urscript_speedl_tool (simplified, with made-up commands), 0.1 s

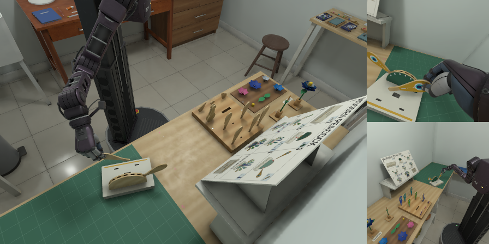R -227 652 364, 33 94 -10, 16 -16 -97, 0, tips 13 34 103, 20 43 104, 5 43 105, -8 36 47, -18 35 43. Base. Camera 791, 6 78 63, 100 -8 0

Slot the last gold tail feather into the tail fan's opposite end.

speedl(in_tool([-0.214, 0.109, -0.048, -0.02, 0.30, 0.11]), a=5)
rq_move(253)
set_thumb([-0.011, -0.011, 0.011])
set_index([0.005, 0.012, 0.016])
set_middle([0.000, 0.000, 0.000])
set_ring([0.000, 0.000, 0.000])
set_little([0.000, 0.000, 0.000])
set_base([0.000, 0.000, 0.00])
